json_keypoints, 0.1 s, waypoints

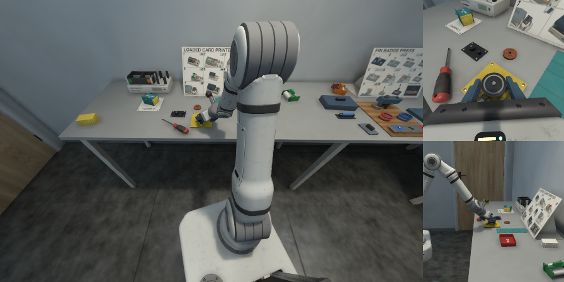R 620 -9 44, 69 33 -64, 44 -90 1, 57. Base. Camera -3 127 567, 62 -19 -76, -30 -95 0
{"arm": {"points": [536.4, -48.9, 121.1, 602.8, 25.3, 43.9, 636.7, -43.6, 44.9]}, "base": [0.0, 0.0, 0.000]}

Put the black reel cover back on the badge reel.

{"arm": {"points": [539.8, -48.0, 120.6, 609.0, 21.2, 43.5, 638.0, -39.3, 44.4]}, "base": [0.2, 0.0, 0.000]}
